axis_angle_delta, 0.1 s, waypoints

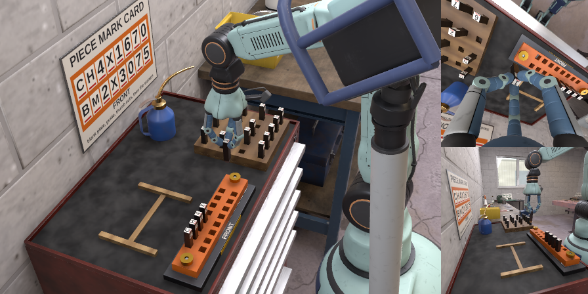R 335 -45 159, 0 -1 -100, -1 100 -1, 10, tips 0 -10 145, 13 7 147, -12 6 147. Base. Camera -55 838 933, 32 -70 -64, -92 -40 -2

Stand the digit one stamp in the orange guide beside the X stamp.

position: -0.4 5.7 -0.1; rotation: 0.81 0.38 -0.45 1.3; gripper: 0.0; thumb: 0.0 0.2 -0.1; index: -1.0 -0.3 -0.5; middle: 1.1 -0.2 -0.5
base: -0.1 0.0 0.0
